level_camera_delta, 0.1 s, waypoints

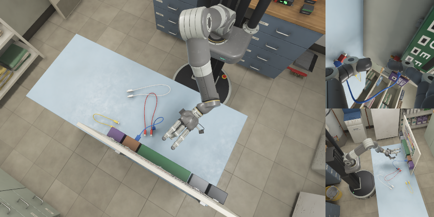R -16 994 167, -73 40 -55, -12 -87 -47, 29, tips 0 -28 158, 30 125 157, 0 25 160, -30 123 159. Base. Camera 1162, -6 95 31, 100 6 0

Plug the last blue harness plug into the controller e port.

R510510510512486497501t500500500i500500500m500501500r500502498 B500500500
